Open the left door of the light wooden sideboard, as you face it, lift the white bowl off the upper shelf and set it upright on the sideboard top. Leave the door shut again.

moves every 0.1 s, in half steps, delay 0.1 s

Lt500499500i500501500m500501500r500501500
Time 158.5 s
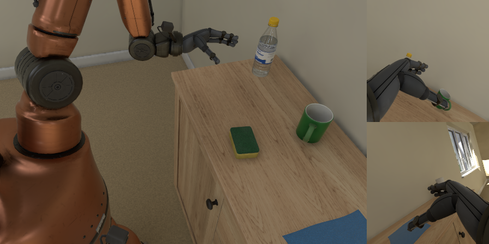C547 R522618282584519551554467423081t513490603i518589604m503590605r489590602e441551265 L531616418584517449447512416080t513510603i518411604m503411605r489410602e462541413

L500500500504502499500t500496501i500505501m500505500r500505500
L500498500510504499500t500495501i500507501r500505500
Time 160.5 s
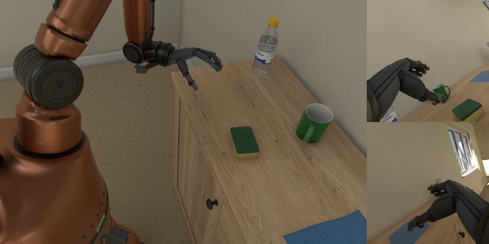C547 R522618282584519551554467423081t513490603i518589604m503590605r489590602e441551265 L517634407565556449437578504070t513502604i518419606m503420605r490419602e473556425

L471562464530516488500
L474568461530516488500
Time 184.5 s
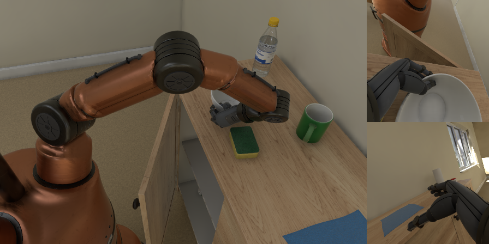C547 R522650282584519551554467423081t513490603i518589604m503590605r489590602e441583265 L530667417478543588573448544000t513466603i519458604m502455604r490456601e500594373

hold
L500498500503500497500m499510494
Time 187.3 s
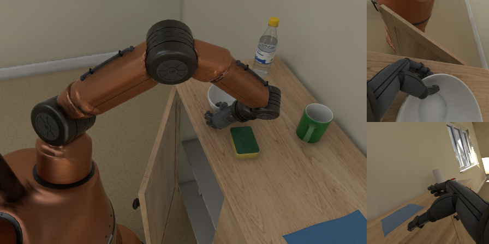C547 R522650282584519551554467423081t513490603i518589604m503590605r489590602e441583265 L529670417484547587566440545023t513479604i518443605m505443605r489443602e497589375

L497490497r500499500
L492472494
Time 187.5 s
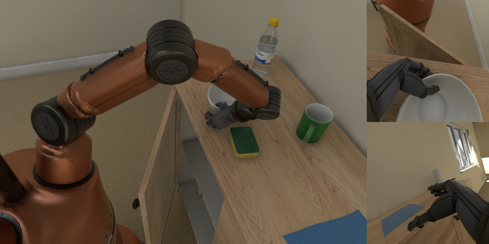C547 R522650282584519551554467423081t513490603i518589604m503590605r489590602e441583265 L529669417484547587566440545024t513479604i518443606m504442605r490442602e497589375

L485458490
L476452484497502503500
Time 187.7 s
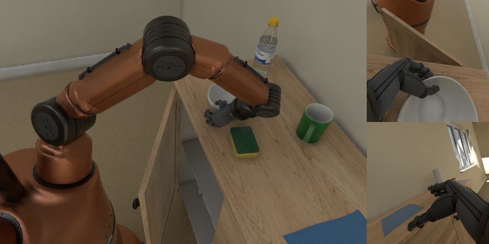C547 R522650282584519551554467423081t513490603i518589604m503590605r489590602e441583265 L527665416484547587566440545023t513479604i518443606m504442605r489442602e494585375

L467464471494506508500
L456492456490512512500
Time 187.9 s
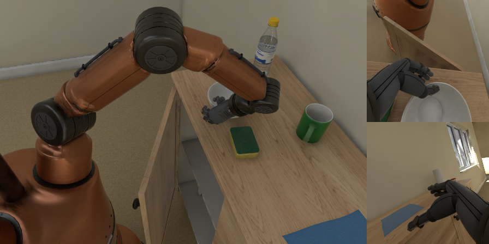C547 R522650282584519551554467423081t513490603i518589604m503590605r489590602e441583265 L524660413484549586568443545023t513479604i518443606m504442605r489442602e490581375

L449514446487516515500
L445522445487520518500
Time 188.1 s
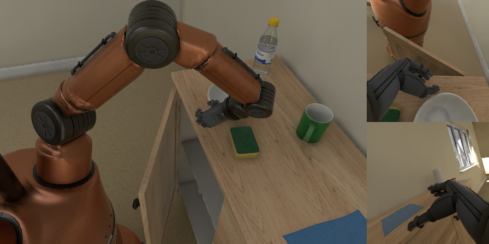C547 R522650282584519551554467423081t513490603i518589604m503590605r489590602e441583265 L518662407487552584574449543023t513479604i518443606m504442605r489442602e488579375

L441522446488522519500
L432522446488526519500
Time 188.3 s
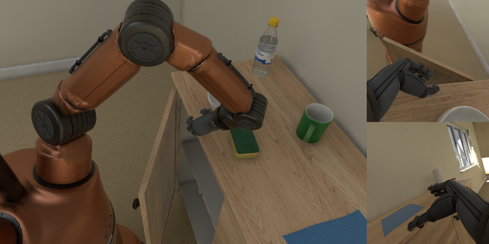C547 R522650282584519551554467423081t513490603i518589604m503590605r489590602e441583265 L512665401490555583581456539023t513479604i518443606m504442605r489442602e486577373

L428524447490528521500
L428524450491528522500e487492474
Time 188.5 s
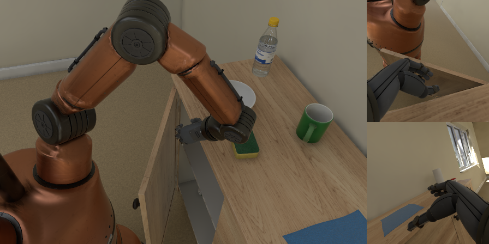C547 R522650282584519551554467423081t513490603i518589604m503590605r489590602e441583265 L504667395495558581588465531023t513479604i518443606m504442605r489442602e484576372

L429522454492528521500e488494470
L430520461497528520500
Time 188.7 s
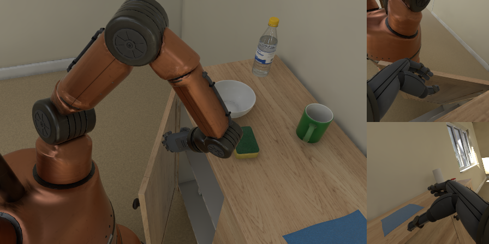C547 R522650282584519551554467423081t513490603i518589604m503590605r489590602e441583265 L496670390499560580594473522023t513479604i518443606m504442605r489442602e482575369

L434520466498526518500
L443520472500524517500
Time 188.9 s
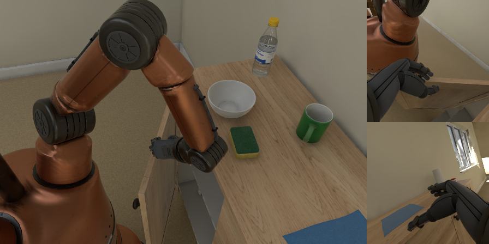C547 R522650282584519551554467423081t513490603i518589604m503590605r489590602e441583265 L491672387502560580597478514023t513479604i518443606m504442605r489442602e482575367

L450518476501524516500
L451520477501524513500
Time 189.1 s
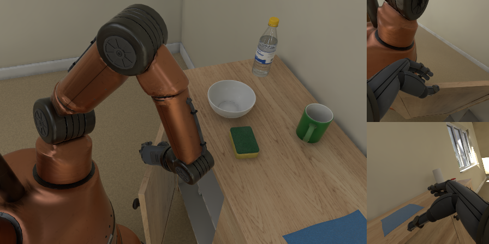C547 R522650282584519551554467423081t513490603i518589604m503590605r489590602e441583265 L485674384506560580599484504023t513479604i518443606m504442605r489442602e482575363

L454522480503524511500
L457524483504524513500
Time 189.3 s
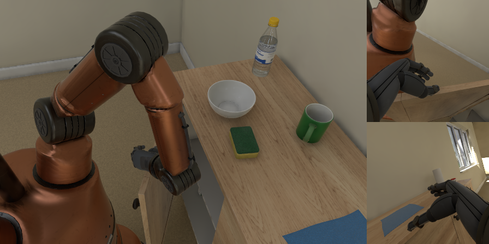C547 R522650282584519551554467423081t513490603i518589604m503590605r489590602e441583265 L479677381512560579599490493023t513479604i518443606m504442605r489442602e482577356

L462524486504524513500
L465524489504524510500
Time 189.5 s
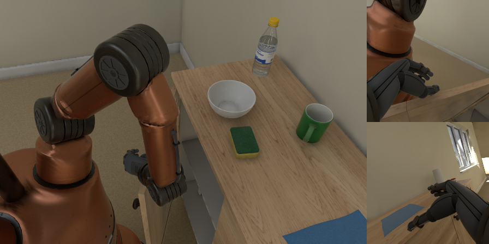C547 R522650282584519551554467423081t513490603i518589604m503590605r489590602e441583265 L476679380516559579599494485023t513479604i518443606m504442605r489442602e482579354

L468526492504524507500
L472528494504522507500
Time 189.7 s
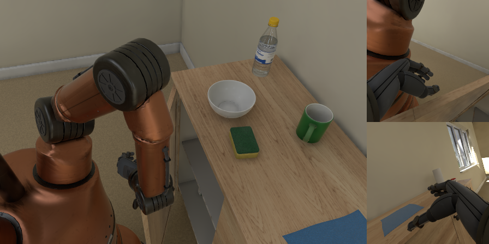C547 R522650282584519551554467423081t513490603i518589604m503590605r489590602e441583265 L471682379523558578596498474023t513479604i518443606m504442605r489442602e483583345

L477528497505524509500
L482528498507524507500e492540436
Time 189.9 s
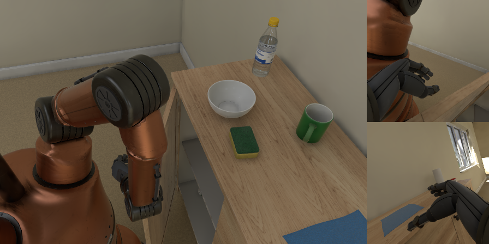C547 R522650282584519551554467423081t513490603i518589604m503590605r489590602e441583265 L469686378528557577594502465023t513479604i518443606m504442605r489442602e483587339

L484528501507524504500
L490528504507524504500
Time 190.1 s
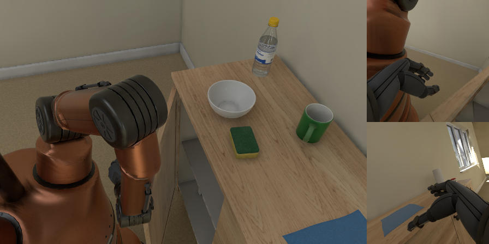C547 R522650282584519551554467423081t513490603i518589604m503590605r489590602e441583265 L468688378532556576591504459023t513479604i518443606m504442605r489442602e482589335

L498528507507524504500
L507526510507526504500
